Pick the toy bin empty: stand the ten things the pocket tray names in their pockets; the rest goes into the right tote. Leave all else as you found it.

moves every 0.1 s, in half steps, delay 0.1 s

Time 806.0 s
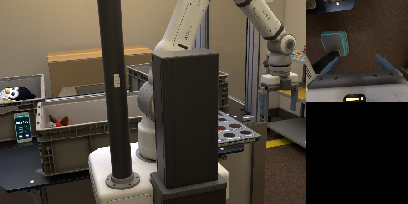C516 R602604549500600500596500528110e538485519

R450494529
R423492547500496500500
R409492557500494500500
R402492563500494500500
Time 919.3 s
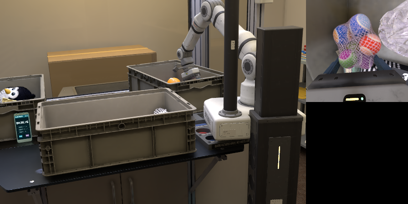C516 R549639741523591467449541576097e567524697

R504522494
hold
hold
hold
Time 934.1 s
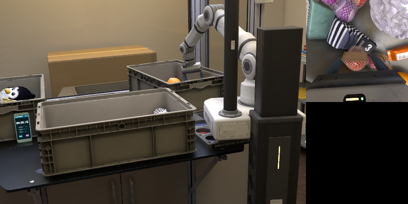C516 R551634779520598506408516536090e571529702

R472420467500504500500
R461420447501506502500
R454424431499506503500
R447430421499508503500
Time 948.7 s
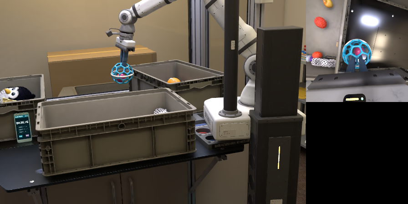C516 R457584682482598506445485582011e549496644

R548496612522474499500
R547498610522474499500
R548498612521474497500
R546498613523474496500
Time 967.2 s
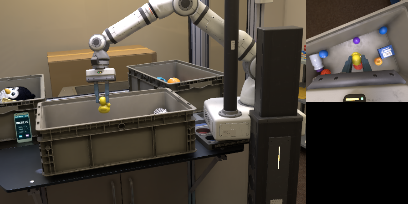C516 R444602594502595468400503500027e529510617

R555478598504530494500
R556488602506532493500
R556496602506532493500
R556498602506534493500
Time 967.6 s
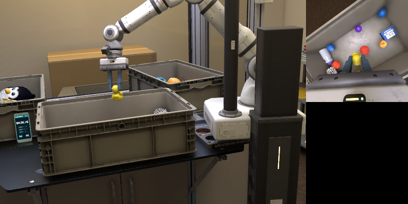C516 R455596614500595470402506521027e540500625

R556500602504534494500
R556500602505534496500
R556500602505534496500
R556500602505534496500
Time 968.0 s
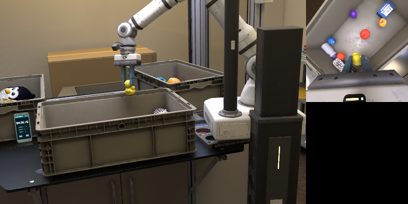C516 R467596635497596473410509544027e549494633

R556500602504534494500
R556500602504534494500
R556500602503534497500
R558500601503534497500
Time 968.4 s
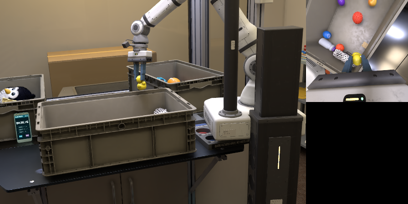C516 R478596656494597477424510564027e556491640

R556500602503534497500
R556500602503534497500
R556500602501534497500
R556500602501534497500
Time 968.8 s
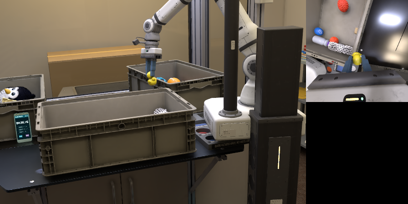C516 R489596677490597480442511581027e563489647

R556502602502534499500
R554502601502532499500
R556502600501530497500
R556506600501526497500
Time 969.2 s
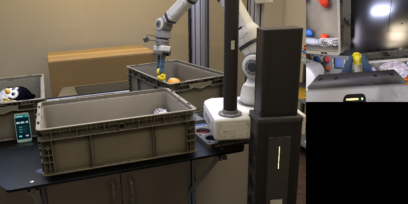C516 R501596698486598483463511592027e568490654

R556510600502520499500
R554516596502516499500
R547534586500514500500
R539558572500512500500
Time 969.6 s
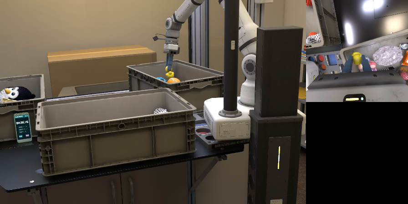C516 R512598719485598486478511597027e571493664

R522580545
R506596519502504499500
R496602500
R493604494
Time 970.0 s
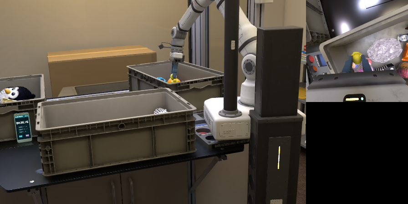C516 R517613729484598486484511598027e569500675

R492602493
R490598493
R492584493
R496568495
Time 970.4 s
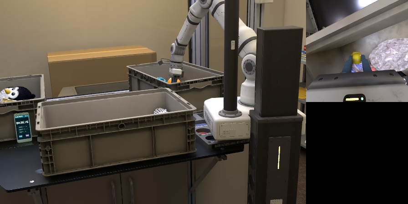C516 R516634728484598486484511598027e562510682

R497552497
R497540497
R497524497
hold
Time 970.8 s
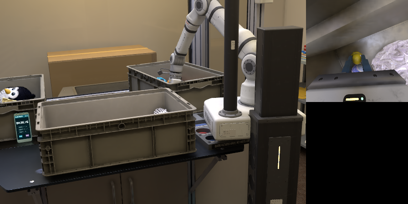C516 R515646727484598487484511598027e558517686

hold
hold
R500500500500500500524
hold
hold
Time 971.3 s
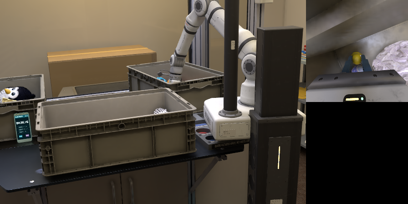C516 R515648727484598487484511598027e558517687

hold
hold
hold
R500496500
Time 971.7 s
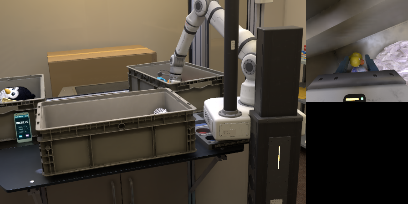C516 R515648727484598487484511598051e558517687

R503476501
R506452504
R508434503
R507426501
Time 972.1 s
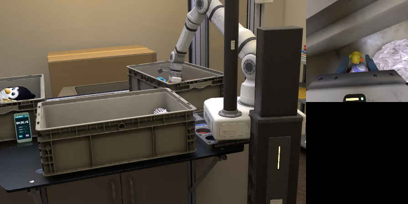C516 R515641727484598487484511598051e560514685

R503416497499502498500
R501406487500504496500
R498398475501506493500
R494396463500508491519
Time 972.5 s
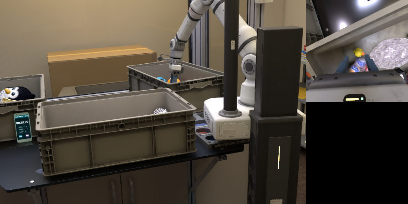C516 R516624726485598487486511598051e564505678

R490402454501514488500
R489416446503520483500
R490444443505524478500
R491472445506526475500
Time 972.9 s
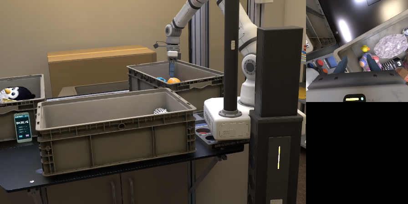C516 R514605716494599491498509600064e568494665

R491492449508528474500
R491496449509528476500
R492496449510528478500
R492496449512528477500
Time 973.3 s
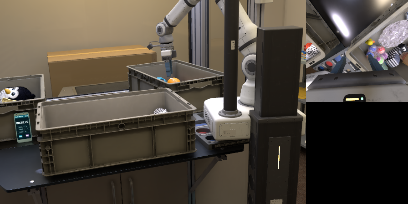C516 R512602705510599497519501598070e565492657

R491498449512528477500
R491498449514528476500
R491496451514528478500
R493496450517528479500
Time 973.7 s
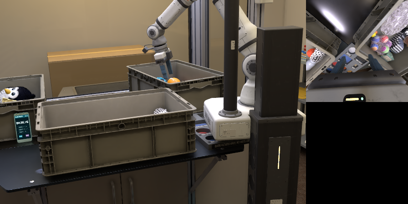C516 R511602695526597503537488592070e560492651

R491496449518528481500
R491496449518528481500
R491496449518526481500
R493496450520526480500
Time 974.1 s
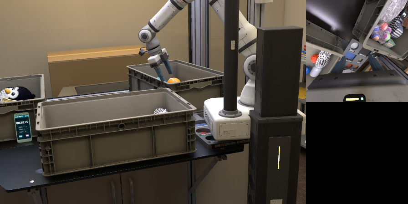C516 R509601685539592508551471581070e555493646

R492494449521526479500
R491494449522524481500
R490498448522524481500
R489500446522524481500
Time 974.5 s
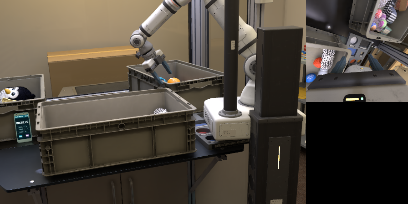C516 R507600674553583514559452565070e548496641

R489508441525522482500
R487518436525520482500
R486530430526520484500
R484542424526520484500
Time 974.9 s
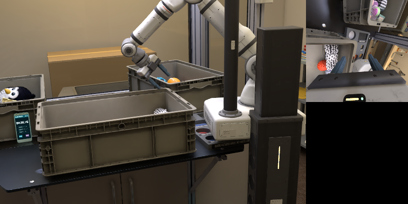C516 R505602662566573518560434545070e540501636

R482552420525518487500
R482560420521514488500
R481564423517512490500
R484564430516510491500
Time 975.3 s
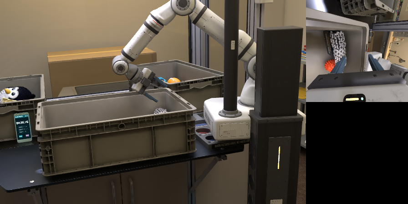C516 R501613646575563522558423526070e528512628

R485554443512508492500
R490538458509506496500
R495522478
hold
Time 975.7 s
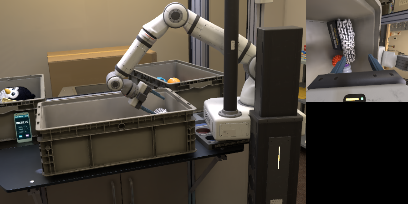C516 R499623635579557523555418516070e519523622

R500502500500500500500
hold
hold
R502514499
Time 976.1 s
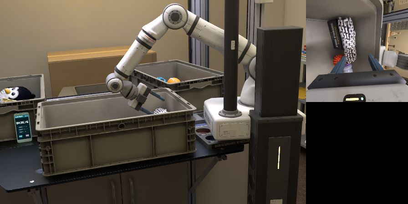C516 R499624634579557523555418516070e519524621

R502530499
R502540499
R502538499
R512534501
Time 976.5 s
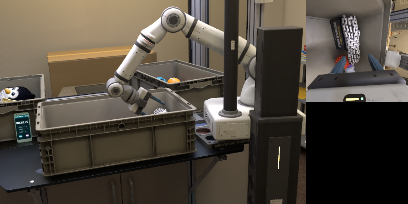C516 R499630634579557523555418516070e517527621

R520530506
R528526509
R530524508
R530522508
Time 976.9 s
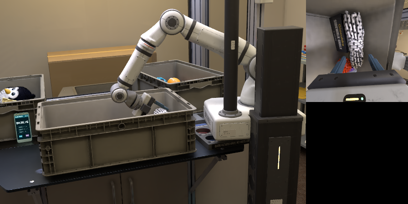C516 R503636636579557523555418516070e515529622

R527520507
R518512505
hold
hold
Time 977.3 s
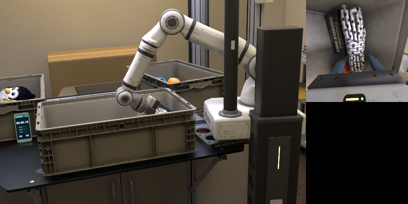C516 R508639637579557523555418516070e516529622

R500500500500500500460
R500500500500500500460
R500500500500500500460
R500500500500500500460
R500500500500500500460
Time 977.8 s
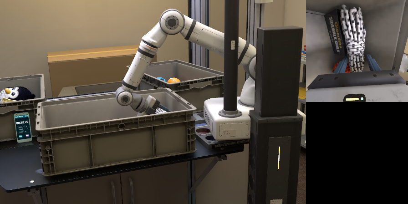C516 R508639637579557523555418516055e516529622

R500500500500500500460
R500500500500500500490
R500500500500500500490
R500500500500500500490
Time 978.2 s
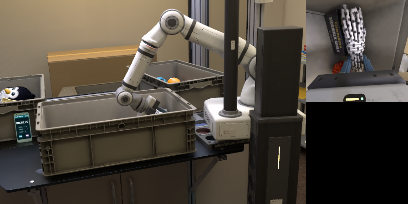C516 R508639637579557523555418516035e515529622

R500500500500500500490
R500500500500500500490
R500500500500500500490
R500500500500500500490
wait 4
R495480494
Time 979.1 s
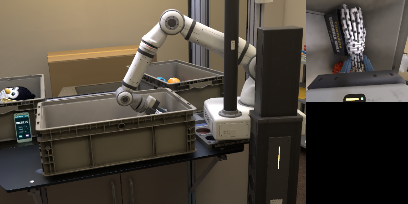C516 R508639637579557523555418516034e515529622

R490458487
R487438482
R489428481
R491414484
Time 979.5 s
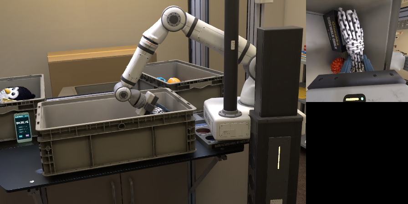C516 R506632634579557523555418516033e518525621

R493402490
R499392498500500500500
R505388506
R518398529497498503500
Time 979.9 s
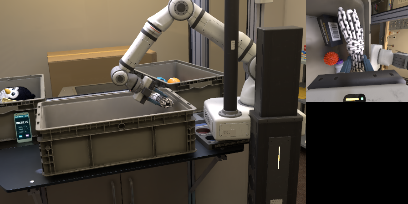C516 R505613632578558523555418516033e526514620

R530416557495498509500
R543448582492496512500
R551476595491496515500
R554496601489496516500
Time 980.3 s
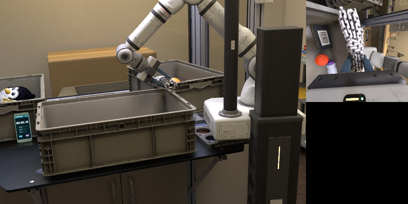C516 R510596642575563522560422520033e539500625

R554500601490496517500
R554502601490494517500
R554502601493494518500
R553502603493494518500
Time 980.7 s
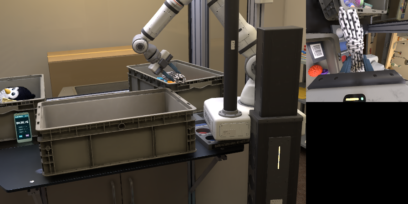C516 R521596663566573519568432528034e551492634

R553502603492494517500
R552500602490494517500
R552500602492494517500
R554500601493492518500
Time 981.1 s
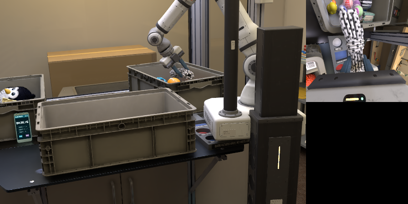C516 R532596684556582516574443534034e563488642

R552502602493492518500
R552500602493494518500
R551500604493494518500
R551500604493494518500
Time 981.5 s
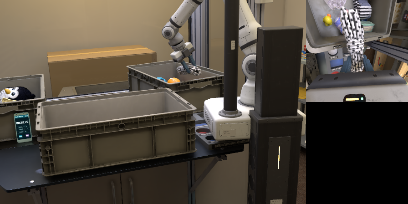C516 R543597705544589513579455541033e572486649

R552500602495494518500
R551500604495494518500
R550500602495492518500
R553500603493492518500
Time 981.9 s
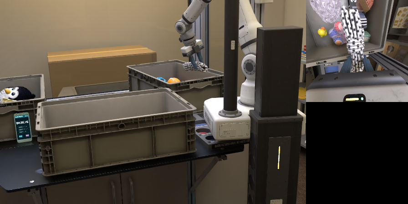C516 R553597726532594509583468546033e578487658

R550506596495494518500
R538538564496496511500
R523576527500498504500
R513600501
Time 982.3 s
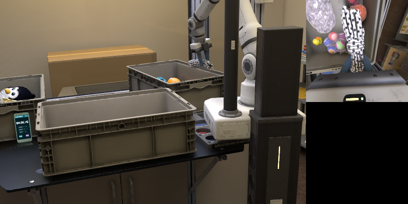C516 R563599744520598506584480551033e583491669

R515602493
R515598493
R514592492
R510572493
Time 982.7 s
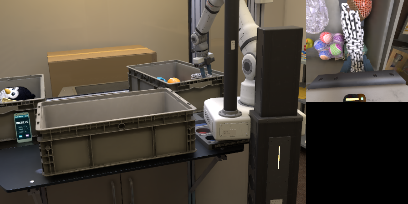C516 R566620744520598506583479551033e580498678

R506550495
R503524497
R501508497
hold
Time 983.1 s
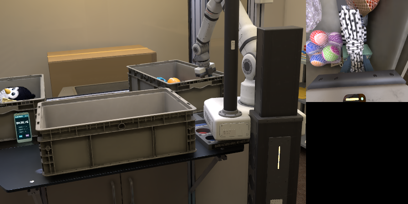C516 R568632743520598506583479551033e579503683

hold
R500504500
R500510500500500500530
R500510500
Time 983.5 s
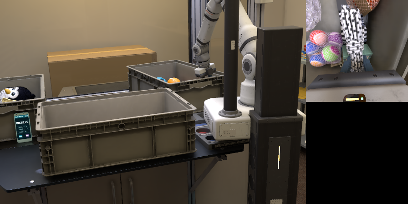C516 R568632743520598506583479551033e579503684

hold
hold
hold
hold
